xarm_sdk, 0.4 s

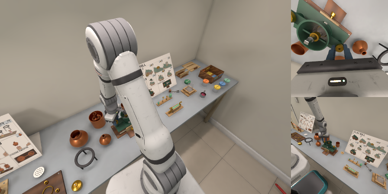R 456 56 110, 1 0 -100, -72 69 0, 26. Base. Camera -7 110 790, 59 -35 -73, -50 -86 0
arm.set_servo_cartesian([456.4, 56.3, 110.5, -179.7, 0.4, -134.0])
arm.set_gripper_position(200)
base.move(0.0, 0.0, 0.0)

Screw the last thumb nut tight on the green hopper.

arm.set_servo_cartesian([456.2, 55.8, 110.1, -180.1, 0.5, -152.9])
arm.set_gripper_position(316)
